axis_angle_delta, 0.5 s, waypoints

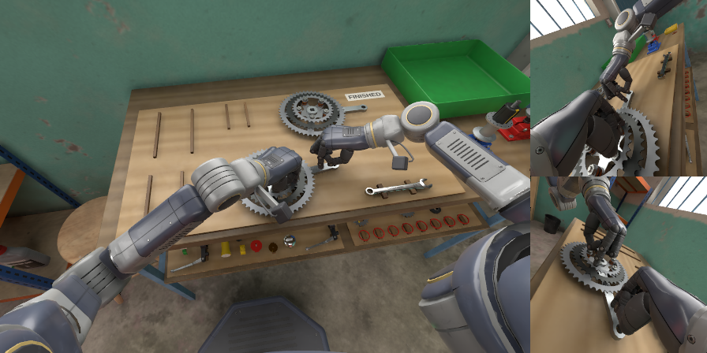R 457 -206 31, 5 35 -94, 37 87 34, 0, tips 21 44 81, 19 38 120, 6 44 74, -10 40 66, -23 39 60. L 403 -124 52, 14 -31 -94, -61 72 -33, 0, tips 21 -45 80, 17 -51 126, 6 -44 74, -10 -40 67, -22 -39 60. Base. Camera 101 -13 537, 55 -8 -83, -15 -99 0

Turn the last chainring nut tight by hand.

right position: 0.0 0.1 -1.1; rotation: -0.94 0.20 0.28 0.5; thumb: 0.0 0.0 0.0; index: -0.1 0.7 0.2; middle: 0.0 0.0 0.0; ring: 0.0 0.0 0.0; little: 0.0 0.0 0.0
left position: 2.2 1.4 0.0; rotation: 0.63 0.12 0.77 0.2; thumb: 0.0 0.0 0.1; index: 0.0 0.4 -0.2; middle: 0.0 0.0 0.0; ring: 0.0 0.0 0.0; little: 0.0 0.1 0.0
base: 0.0 0.0 0.0
